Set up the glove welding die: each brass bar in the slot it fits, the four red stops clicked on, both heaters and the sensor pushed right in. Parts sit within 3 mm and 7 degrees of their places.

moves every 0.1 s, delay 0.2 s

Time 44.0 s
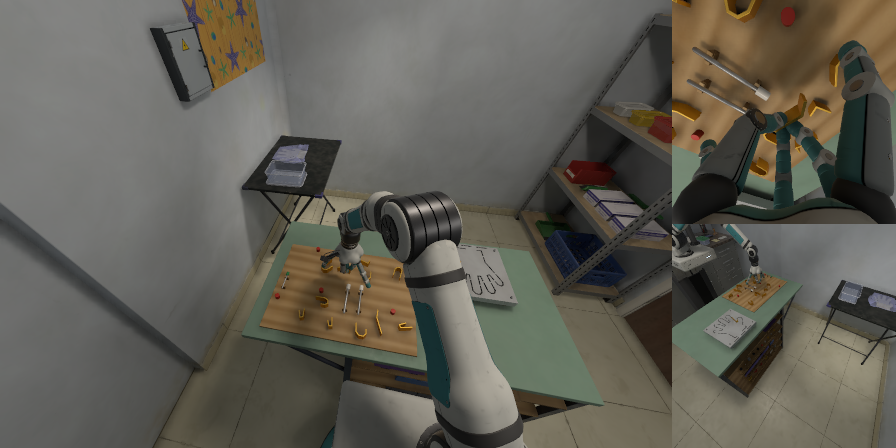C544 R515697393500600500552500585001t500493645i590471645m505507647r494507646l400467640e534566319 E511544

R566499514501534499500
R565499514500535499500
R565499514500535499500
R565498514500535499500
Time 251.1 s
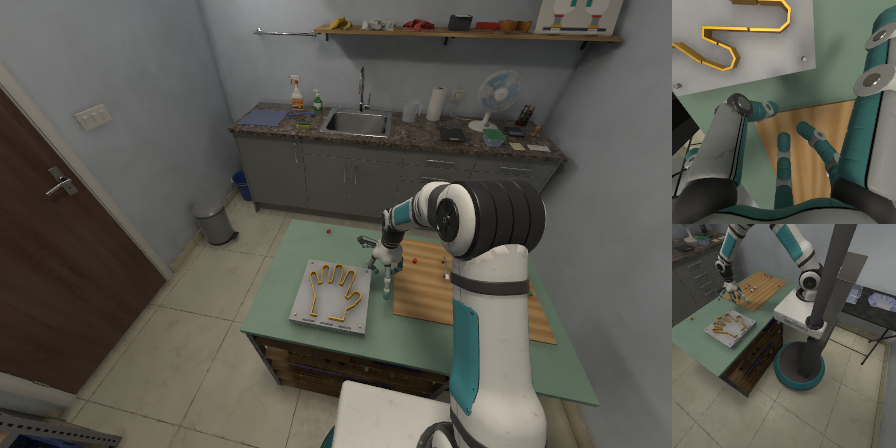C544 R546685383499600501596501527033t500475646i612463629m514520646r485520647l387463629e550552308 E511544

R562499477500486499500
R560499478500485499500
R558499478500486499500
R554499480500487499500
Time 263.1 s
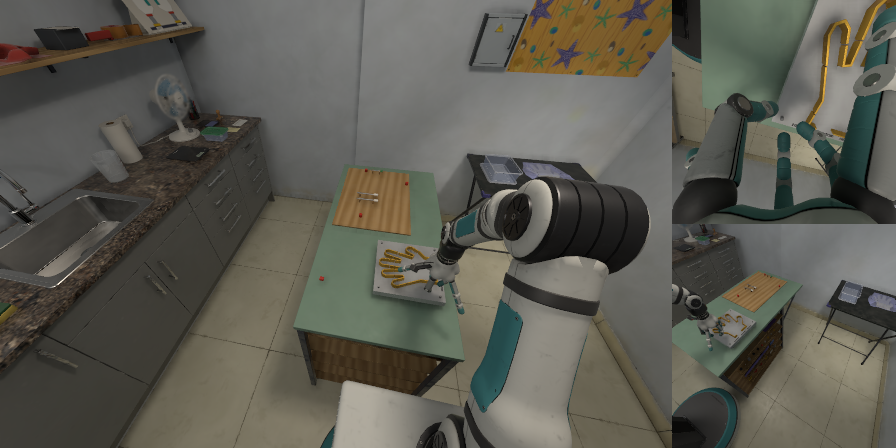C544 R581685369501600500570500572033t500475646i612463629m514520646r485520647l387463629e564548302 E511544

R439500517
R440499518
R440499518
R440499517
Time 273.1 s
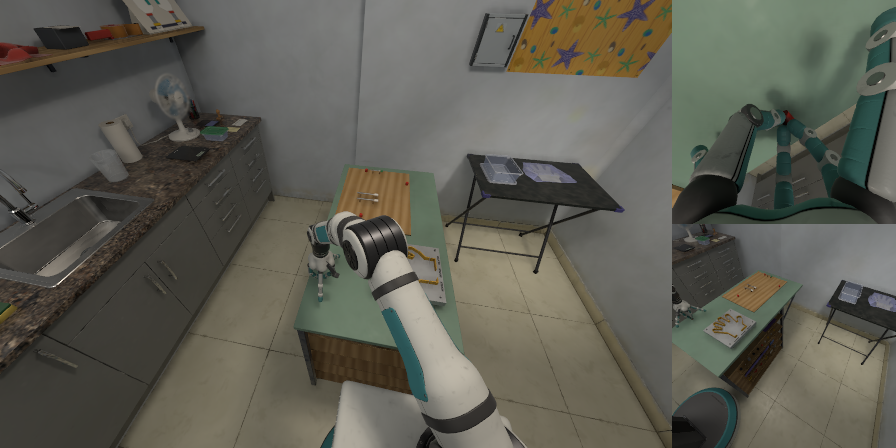C544 R485714396499600500405500531008t500488646i612464630m507510645r493509645l391465633e518585325 E511544

R504501498t500507495i494502505m493494495r506493495l505502504
R505500498t500501500i494502505m497499499r503498499l507502505
R505500497t500495503i494502505m500503502r500503502l506502504
R504500497i494502504l505502504
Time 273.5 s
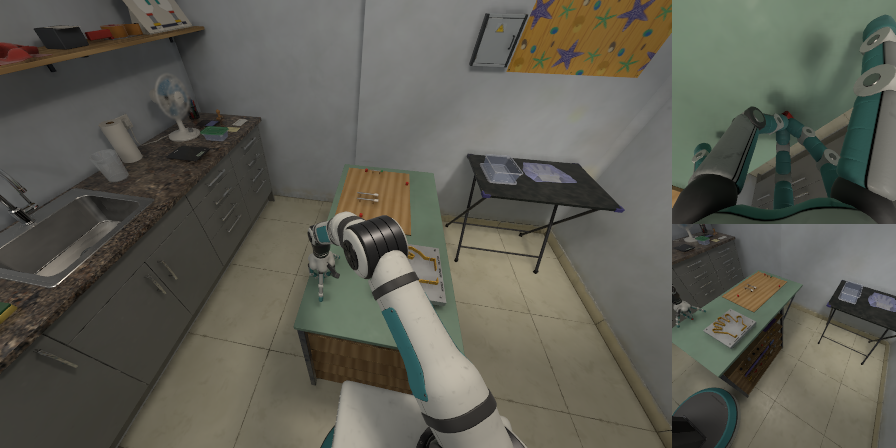C544 R486714396499600500405500531000t500495642i607465634m506506643r494505643l395466636e518585325 E511544

R504501498i494502504r500502501l502501501
R505502498t500496502i511496491m500503502r499504502l487496489
R506502497i512496491m500503502r498504503
R506503497i512496490l486495488
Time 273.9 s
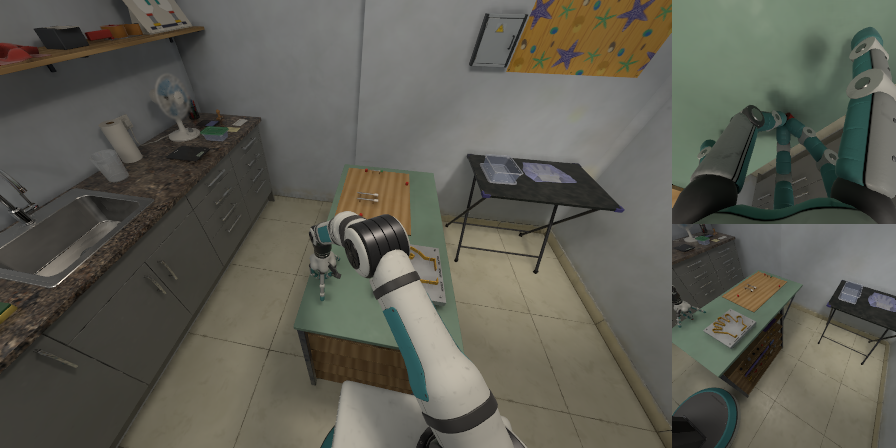C544 R487714396499600500405499531003t500491645i600468639m507507645r494507645l400468640e519584325 E511544

R505504497m500503502
R505505496
R506506496i503499497m500502502r498502502l497499497
R506508496i503499498
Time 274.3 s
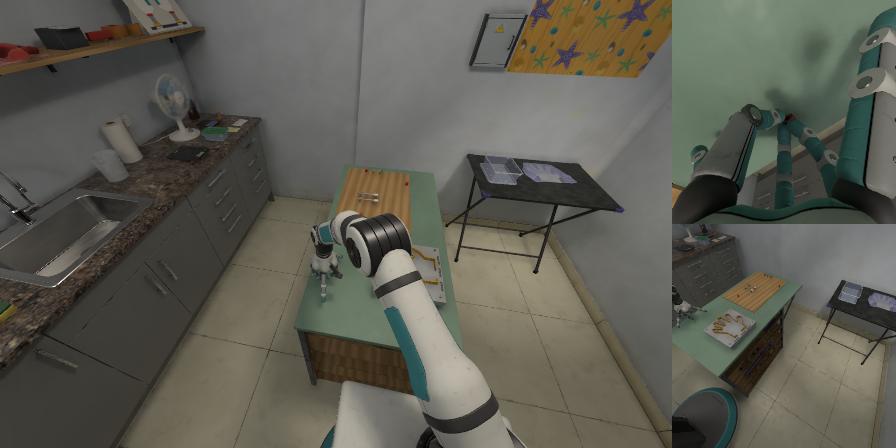C544 R488714396499600500405499531007t500488646i611464631m507509646r494509646l390464631e519584326 E511544

R505509497
R503507498
R503500498t500499500m501501499r500501499
R503496497t500495500m503503499r498503499
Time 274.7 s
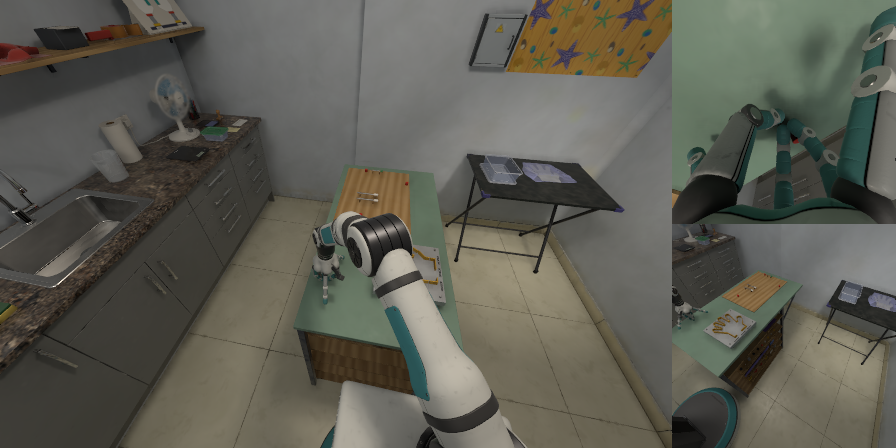C544 R490716395499600500405500531009t500488646i612464630m507510648r492510648l388464630e520584326 E511544

R503494498t500492500m505506499r496506499
R502493498t500489501m506508500r494509500
R501492499t500491500m505507500
R500484499t500495500
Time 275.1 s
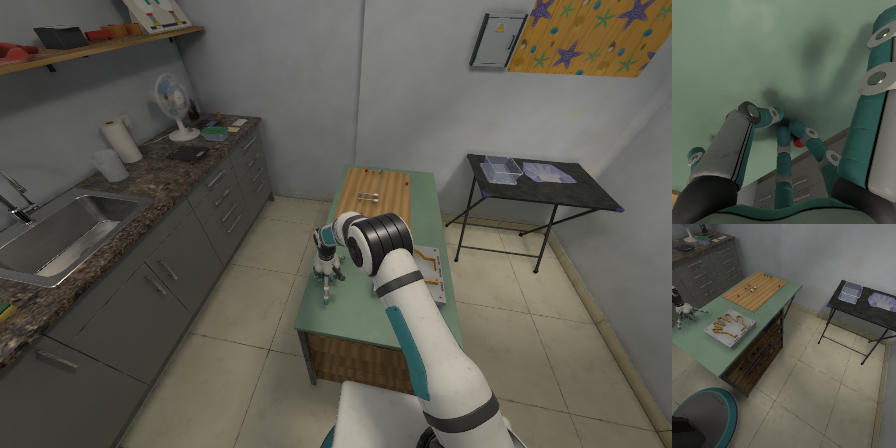C544 R491716395500600500405500531016t500484646i612463629m509513647r491513647l388464630e520583325 E511544

R499475500
R494472501r499501500
R490474502
R490482503
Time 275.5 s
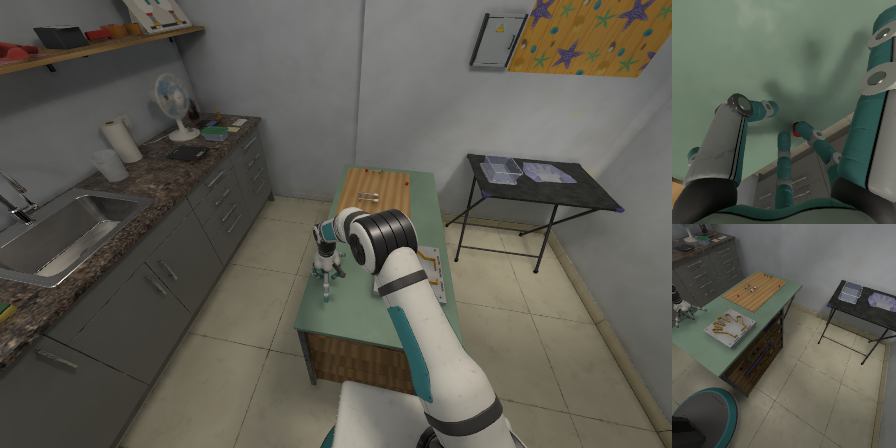C544 R490709395500600500405500531032t500475646i613463629m514519646r486520647l388464630e521579323 E511544

R493489502
R497495500
hold
hold
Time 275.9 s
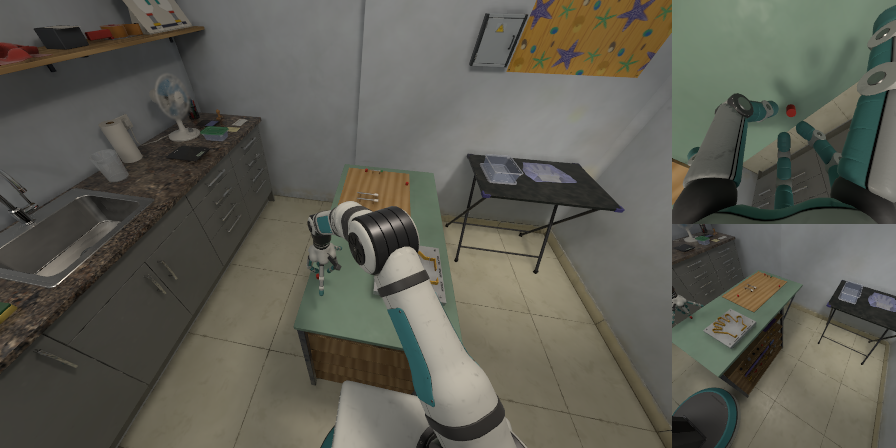C544 R486701396500600500405500531033t500475646i613463629m514520647r485520647l388464630e520577322 E511544

R501499499500499500500t500501500m499499500r501498500l499500499
R500499499500496500500r501498499
R498499500500488500500t500506497i497501503m497495497r504495497l501500500
R497499501501480500500t500502500i501500500m499499500r501499500l498499498
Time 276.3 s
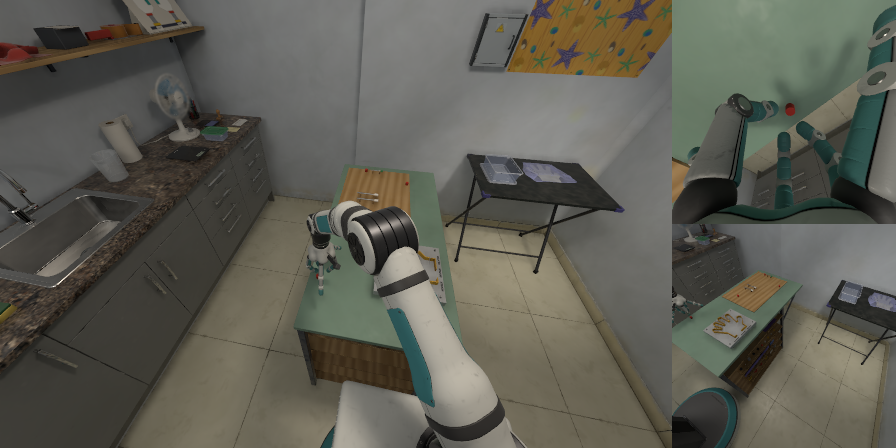C544 R486701396500600500404500530032t500476646i613463629m514519647r486520647l389464631e520577322 E511544

R496499501501472500500t500504499i499500501m498497499r502497499l498499498
R494498501500466500500t500506498i495502504m496495498r504495498l501500500
R494498502500464500500t500499501i500500499m501501501r499501501l498499498
R494499502500464500500i504499496l497499497
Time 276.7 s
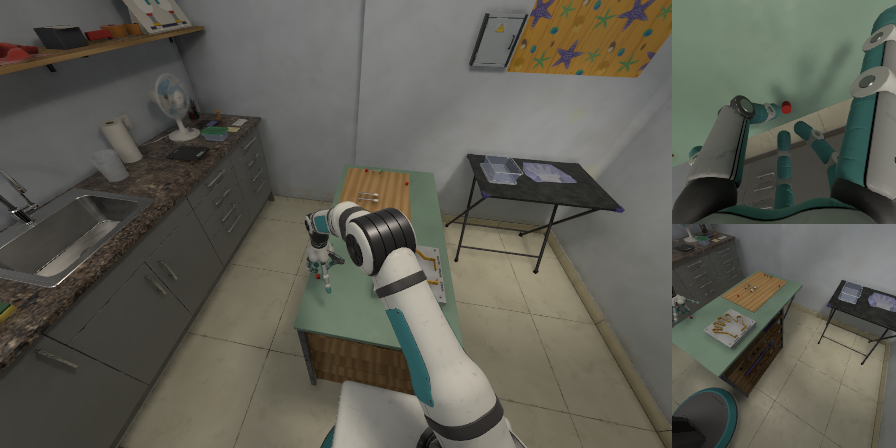C544 R484701397500600500400500495025t500480645i611464630m512517646r488517646l389464631e519577322 E511544

R495499501500467500500i503499497l497499497
R496499501500472500500l496499497
R497499501501477500500i502499498l497499497
R498500500500482500500i506498495
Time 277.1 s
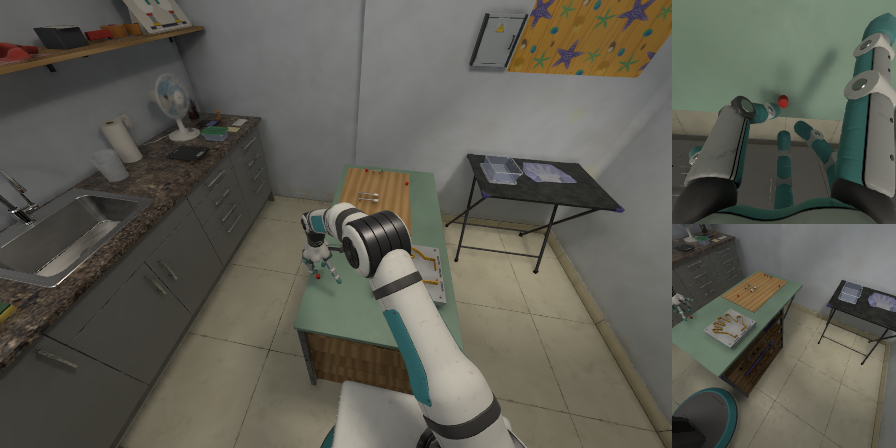C544 R481701398500600500416500445027t500478646i608465634m513518646r487518646l390464632e518580322 E511544

R498504500500487500500
R499509500500492501500i507498494
R500509499500496501500i504499496
R501505499501498500500i502500498
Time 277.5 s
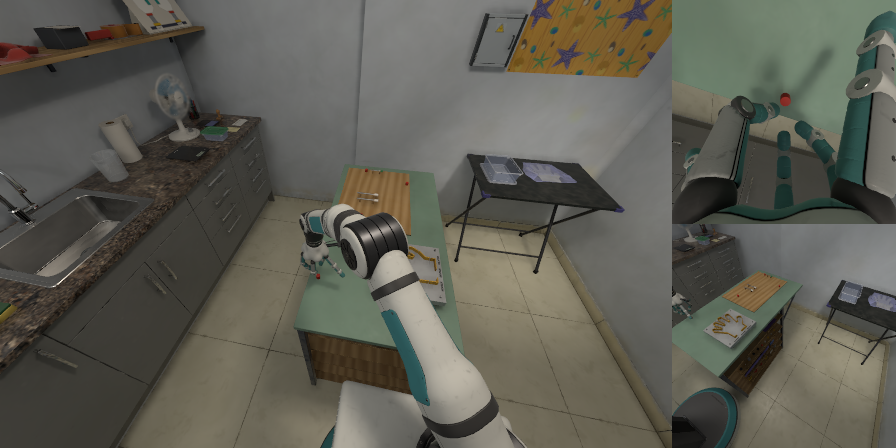C544 R480703399500600500433500426028t500478647i610464632m513518647r487518647l387463629e517581323 E511544

R501502499
R501500499500500500500
hold
hold
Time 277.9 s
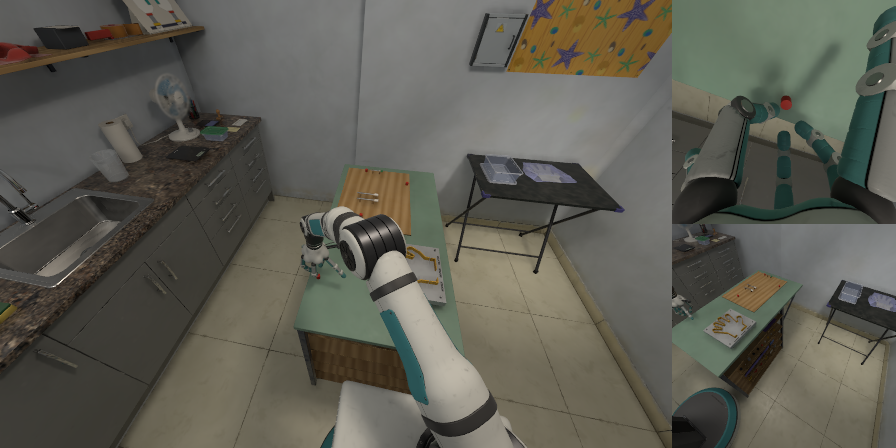C544 R480705399500600500435500424028t500478647i613464629m513518647r487518647l387463629e517583324 E511544

hold
R501500498
R502502498
R502509497
R503515497
R502519498
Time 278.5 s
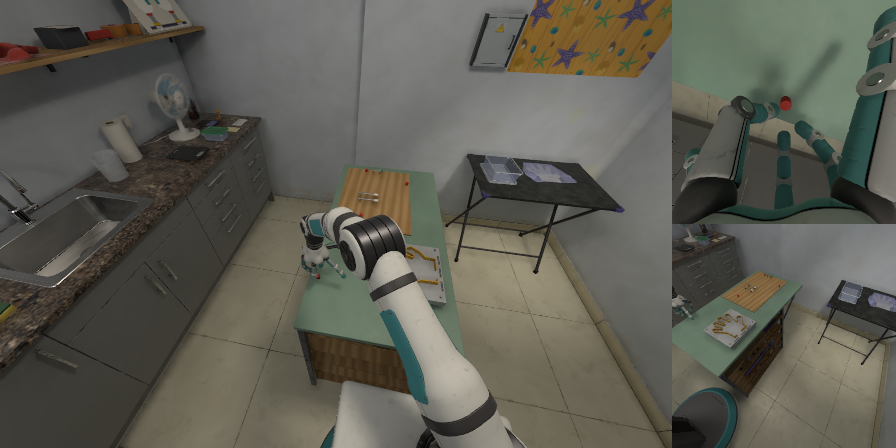C544 R480706399500600500435500424028t500478647i613464629m513518647r487518647l387463629e517584324 E511544

R501519499
R501514498
R501506499t500502500m499499500r501499500
R501502499t500505500m497496500r503496500
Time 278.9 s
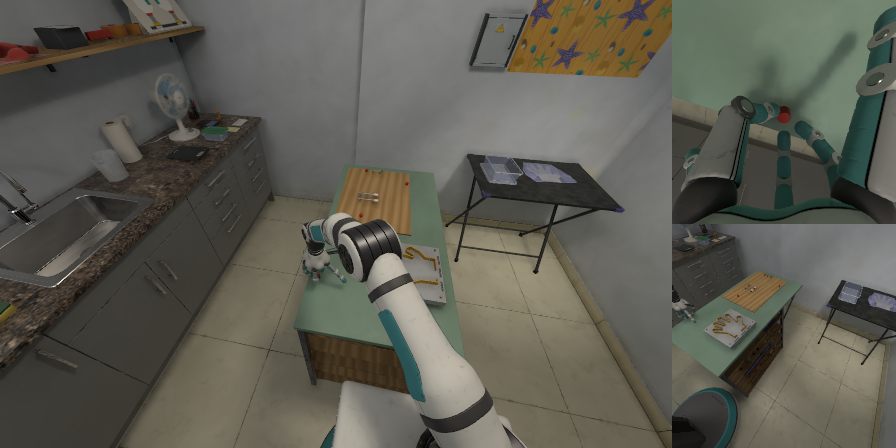C544 R481714398500600500435500424028t500478647i613464629m513518647r487518647l387463629e516589326 E511544

hold
R500499499t500505500m497496500r503496500
Rt500505500m497496500r503496500
R501499499t500505500m497496500r503496500
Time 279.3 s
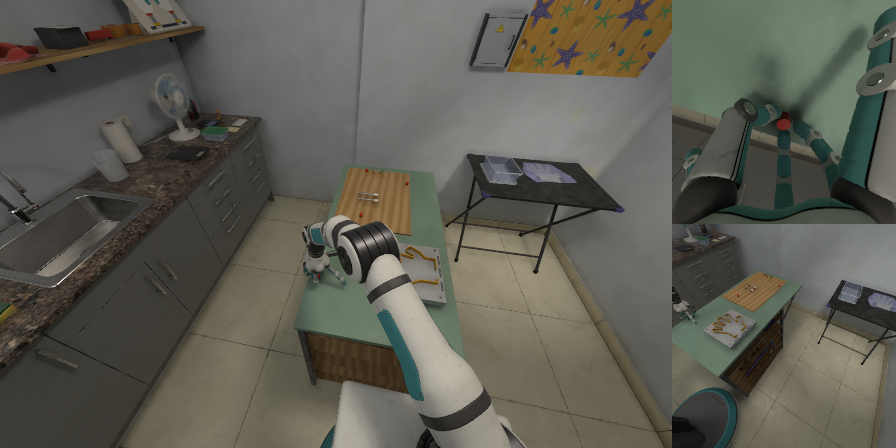C544 R481717398500600500435500424022t500482647i613464629m511516647r489515647l387463629e516590326 E511544

Rt500505500m497495500r503495500
Rt500505497i499500501m497496497r503496497l501501501
Rt500515490i495501504m492488491r508489491l505502504
R501499499t500523483i494502505m487482485r513482485l506502505
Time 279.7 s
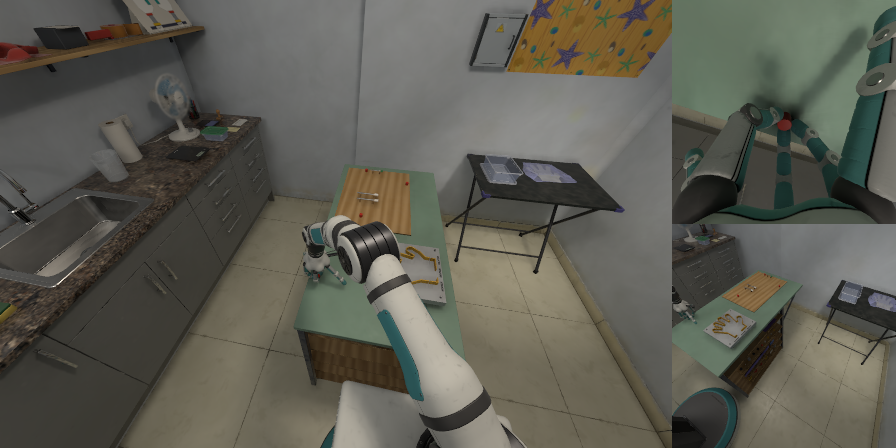C544 R481716398500600500435500424015t500486648i613464629m509513648r491513648l387463629e516590326 E511544

R500495499t500525481i494502505m486481484r514481484l506502505
R500489499t500524483i494502505l506502505
R501479499i494502505l506502505
R503471498i494502504r513481485l506502504
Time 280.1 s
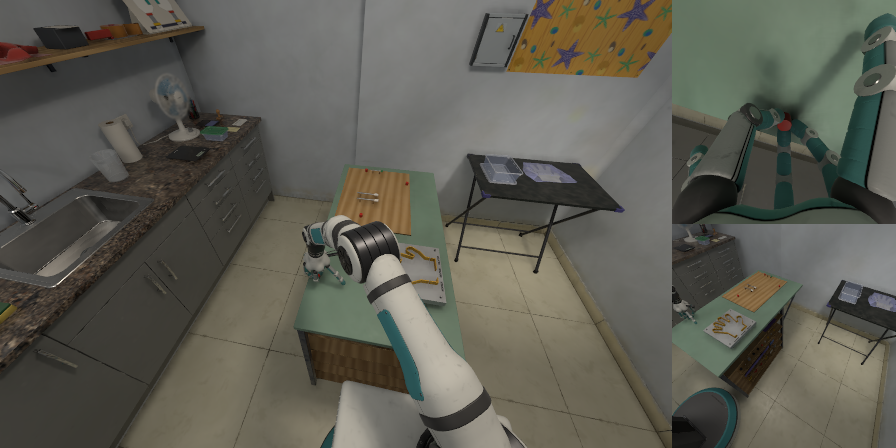C544 R481716398500600500435500424012t500487646i608465633m509512646r492512646l392465633e516590326 E511544

R511467495500502500500i494502504l506502504
R521469493500505500500t500523484i493502504l506502504
R535477489500509500500i493502504l507502504
R547487485500511500500i493502504l507502504
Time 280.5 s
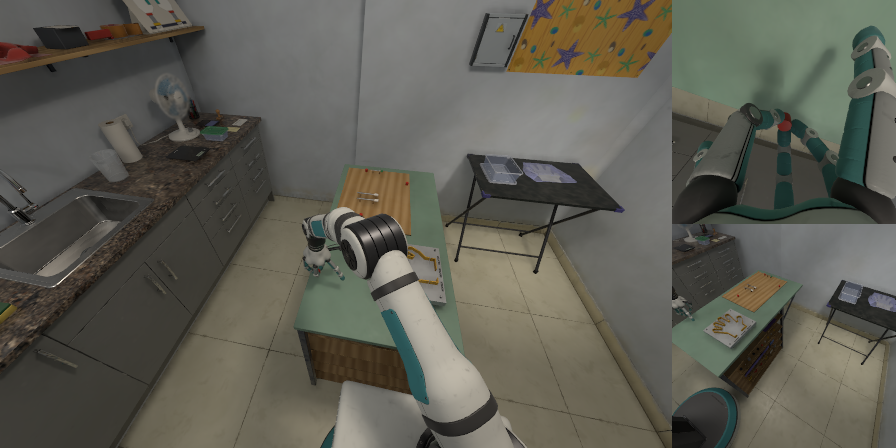C544 R483705397500600500434500425011t500488646i601468639m509512646r492512646l399467638e518581323 E511544

R556493482499513500500i494502503l507502504
R560497481499514500500i494502503l506502503
R560499481500515500500
R557499482500514499500
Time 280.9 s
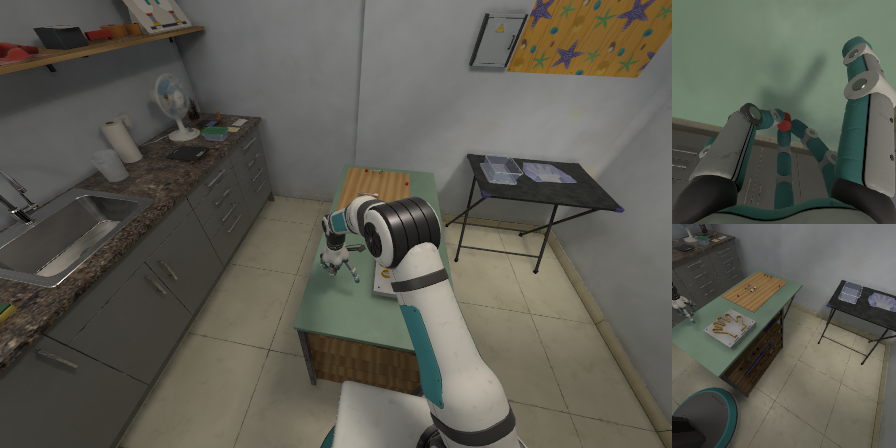C544 R502698392499600500423500437011t500488646i593470643m509512646r492512646l407470643e528568319 E511544

R552499483500512499500
R546499485500511499500
R538499488500509500500
R530499490499507500500
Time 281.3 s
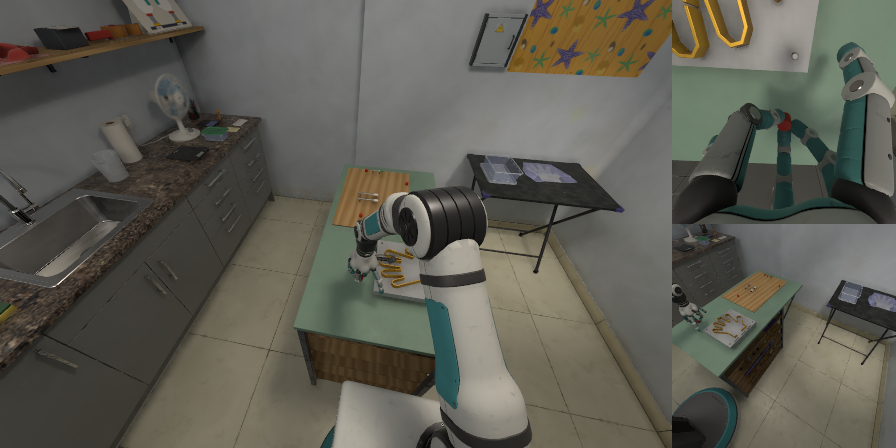C544 R527698385499600501411500454011t500488646i589471645m509512646r492512646l411471645e540560316 E511544

R521499493499505499500
R514499494500503499500
R508499496500502500500
R504499498500501500500
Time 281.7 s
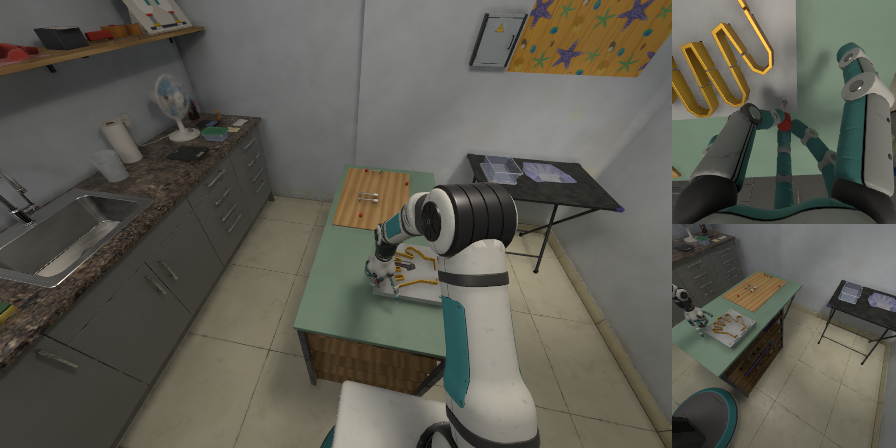C544 R540698381500600500406500465011t500488646i589471645m509512646r492512646l411471645e546558315 E511544

hold
R501499499
hold
hold
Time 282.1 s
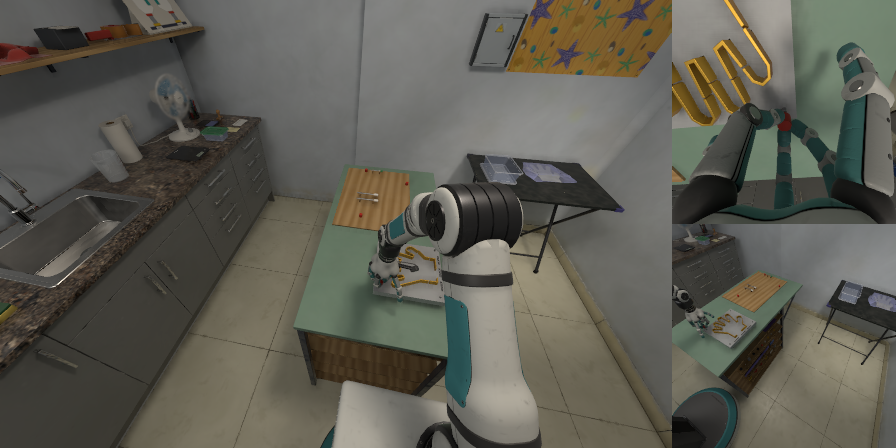C544 R542698380500600500406500467011t500488646i589471645m509512646r492512646l411471645e547557314 E511544

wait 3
R499502500499500499500
R498505500498500498500
R499504499498500498500
hold
Rt500522484m485481484r514481485
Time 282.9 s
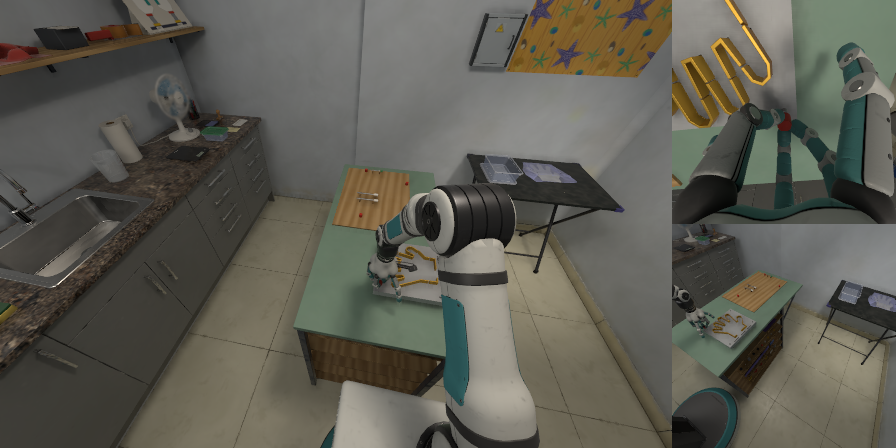C544 R542700380502600498406501467011t500488646i589471645m509512646r492512646l411471645e546559316 E511544

hold
hold
R500501499500500499500
R499503500500500496500
R499503500500500496500
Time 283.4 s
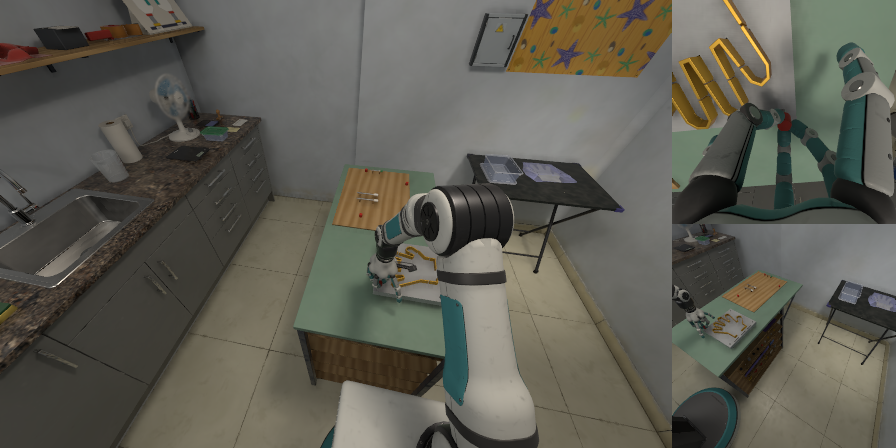C544 R542700380503600497406502467011t500487646i589471645m508512646r492512646l411471645e546559316 E511544

R500503499
R501503498
R502503498
R501504498
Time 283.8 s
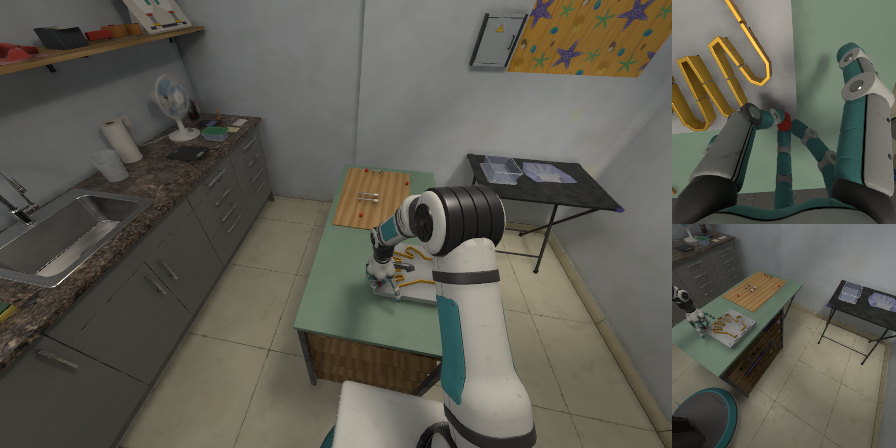C544 R541702380507600497406505467011t500487646i589471645m508512646r492512646l411471645e545561317 E511544

R501504499
R501505499
R501506499
R501505498
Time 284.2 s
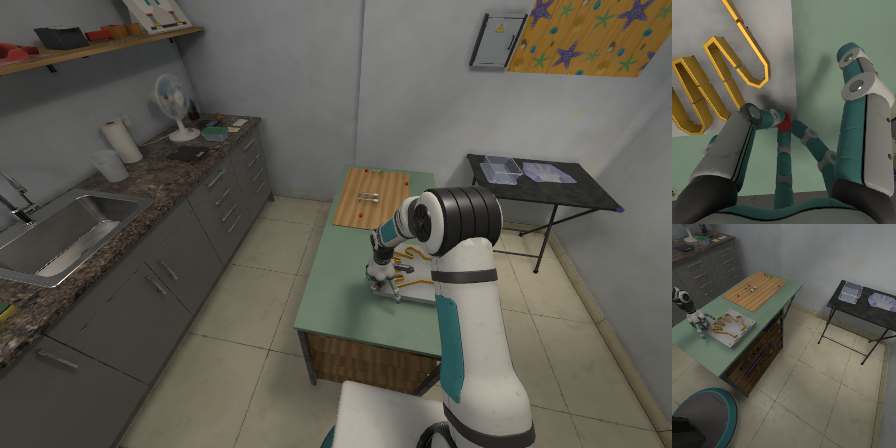C544 R541704380507600497406505467011t500487645i589471645m508512646r492512646l411471645e545562318 E511544

R501505498
R501507498
R501508499
R501510499
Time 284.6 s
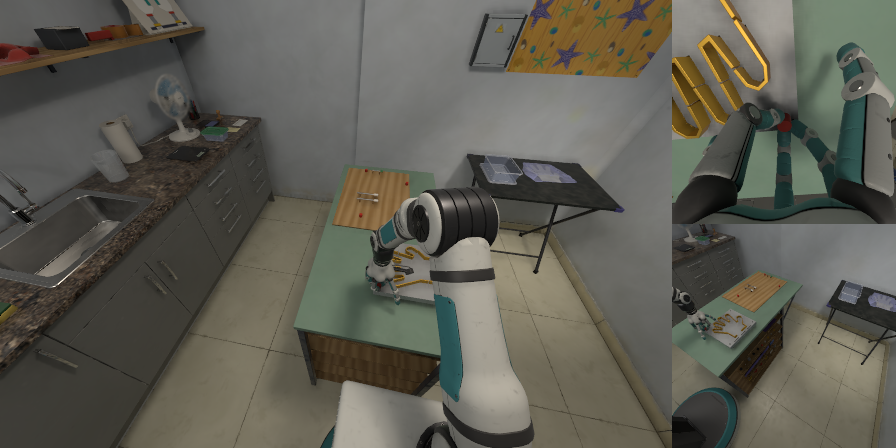C544 R541706380506600498406505467011t500487645i589471645m508512646r492512646l411471645e544563319 E511544

R501512498t500524483m487482486r513482486
hold
R502506498
R501500499
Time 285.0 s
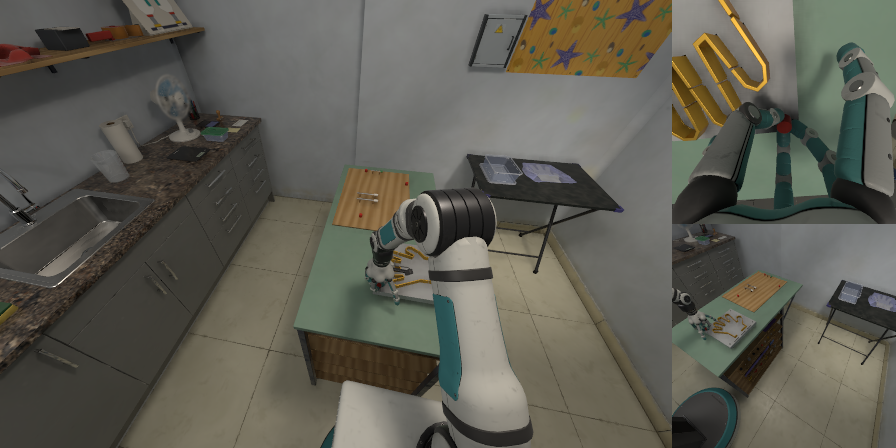C544 R541707381506600498406505467010t500486646i589471645m508510645r492510644l411471645e544564321 E511544

hold
hold
hold
hold
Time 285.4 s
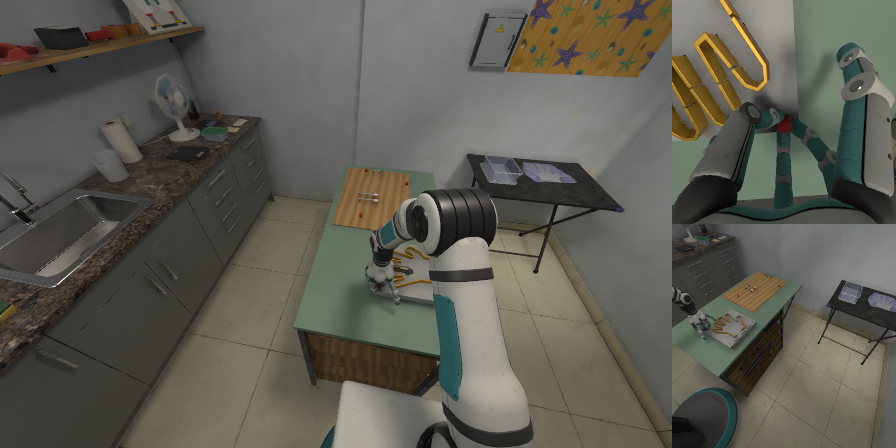C544 R541707380506600497406505467011t500486646i589471645m509511645r492510645l411471645e544563320 E511544

hold
R502498498
R502496498
hold
R501497499m486481485
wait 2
Rt500518488m489485489r511486489
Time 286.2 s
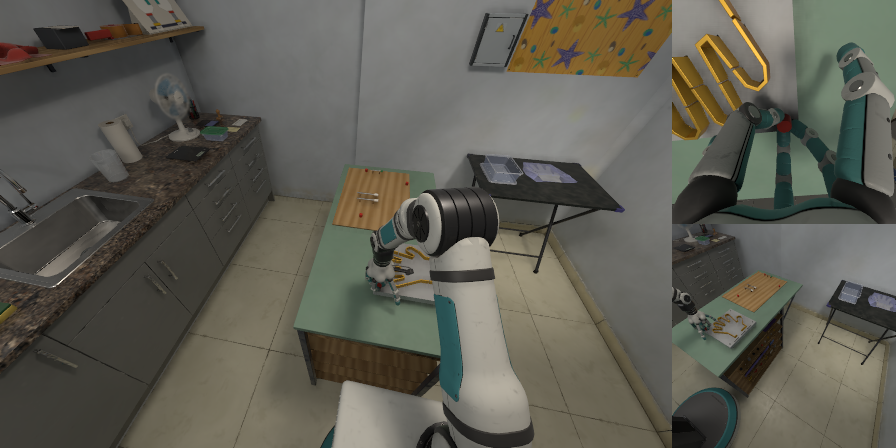C544 R541706380507600497406505467011t500487646i589471645m508512646r491511646l411471645e544563319 E511544

R501497499t500507497m496495497r504495497
Rt500499500m501500500r500501500
R501497499
Rt500500499m500500499r500500499
R501498499t500500499m500500499r500500499
R501495499t500497499m501502499r499501499
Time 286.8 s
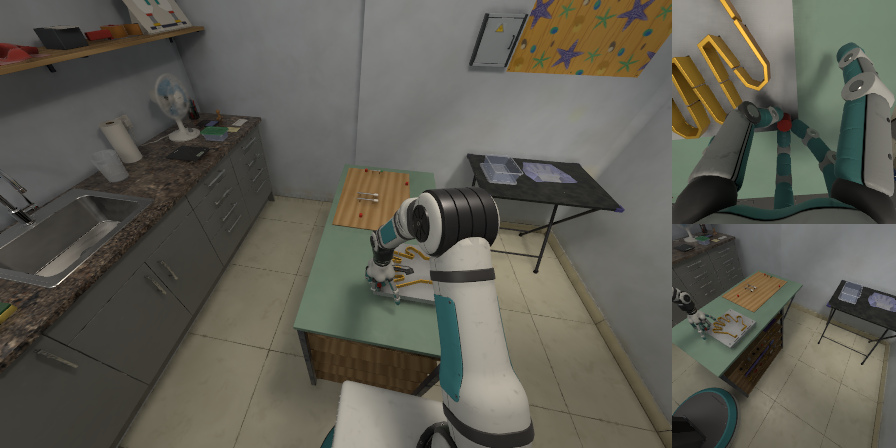C544 R541705380507600497406505467016t500485646i589471645m510513647r490513647l411471645e544563319 E511544

R501489498m502502499r498502499
R502480498
R506471497i507498497m501502500r499502500l493498497
R516466495t500499501i515495491m501501501r499501501l485495491
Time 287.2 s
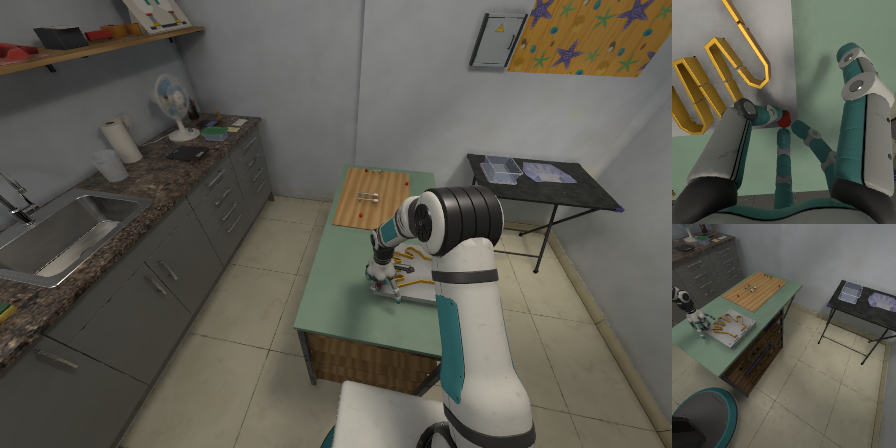C544 R542702380507600497406505467020t500482645i589471645m511515646r489514645l411471645e545561317 E511544

R529467491500500501500t500497501i516495491m501502501r499503501l484495491
R544475487t500497501i514495490l486496490
R555483484500499502500i510496492l490497492
R560491483501499502500i505498495m501501500l493498494
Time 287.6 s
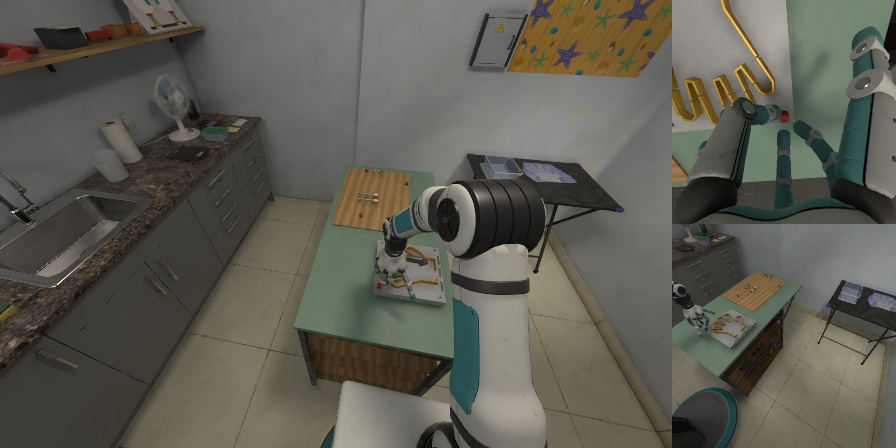C544 R551688377506600498406505467024t500480646i604466637m512516646r488516646l396466637e549553310 E511544

R562496483t500499500i504499497
R561499483501499501500i504499497
R559500483l499499499
R554499484500500501500i503499497
